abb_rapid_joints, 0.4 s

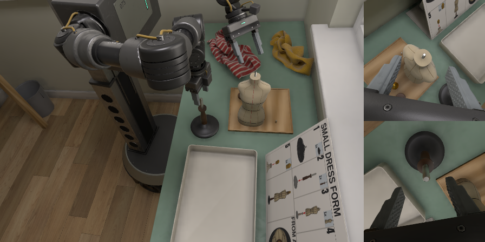R joints 106 21 -109 130 -71 1 -155, 403 -146 999, 3 0 -100, 15 99 0, 62. L joints 97 14 -83 109 -71 -21 -42, 553 -35 1117, 45 -44 -78, -69 -72 0, 67. Torso joints 787. Camera 657 -746 1745, -31 51 -80, 93 33 -14
T_ROB_R: MoveAbsJ [105.9,20.6,-109.5,129.7,-70.5,1.2,-154.5], vmax, fine, tool0;
T_ROB_R: g_MoveTo 62.0;
T_ROB_L: MoveAbsJ [96.5,13.9,-83.0,108.6,-70.9,-21.4,-42.1], vmax, fine, tool0;
T_ROB_L: g_MoveTo 66.6;
Set_torso [787.2];

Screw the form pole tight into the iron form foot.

T_ROB_R: MoveAbsJ [105.4,19.4,-109.0,128.7,-70.5,3.0,-157.4], vmax, fine, tool0;
T_ROB_R: g_MoveTo 59.0;
T_ROB_L: MoveAbsJ [96.5,13.9,-83.0,108.6,-70.8,-21.4,-42.3], vmax, fine, tool0;
